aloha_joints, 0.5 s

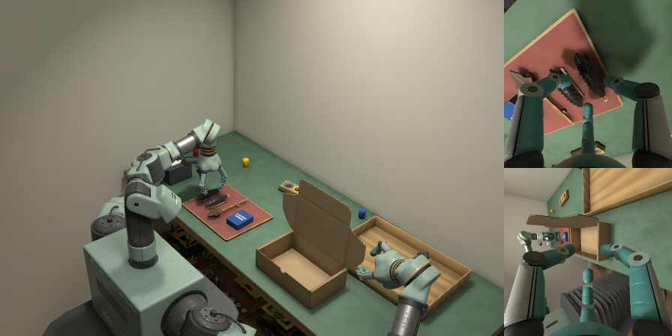R joints 66 57 -30 92 -103 100 -47, 547 -279 1041, 35 74 -58, -47 -39 -79, 44, tips 0 -31 147, 26 15 147, -26 15 147. L joints 87 48 -75 46 -142 120 45, 584 513 863, 0 0 -100, 1 100 0, 55, tips 0 36 146, 31 -18 146, -31 -18 146. Torso joints 252. Base. Camera -423 -902 2016, 56 65 -52, 77 -64 2
[1.514, 0.840, -1.304, 0.804, -2.472, 2.102, 0.790, 0.39, 0.000, 0.036, 0.146, 0.031, -0.018, 0.146, -0.031, -0.018, 0.146, 1.144, 0.991, -0.523, 1.613, -1.794, 1.744, -0.822, 0.31, 0.000, -0.031, 0.147, 0.026, 0.015, 0.147, -0.026, 0.015, 0.147, 0.252, 0.000, 0.000, 0.000]

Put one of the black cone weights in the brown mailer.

[1.437, 0.845, -1.269, 0.823, -2.452, 2.025, 0.835, 0.39, 0.000, 0.036, 0.147, 0.031, -0.018, 0.146, -0.031, -0.018, 0.146, 1.144, 0.991, -0.523, 1.614, -1.794, 1.743, -0.822, 0.31, 0.000, -0.031, 0.147, 0.026, 0.015, 0.147, -0.026, 0.015, 0.147, 0.252, 0.000, 0.000, 0.000]
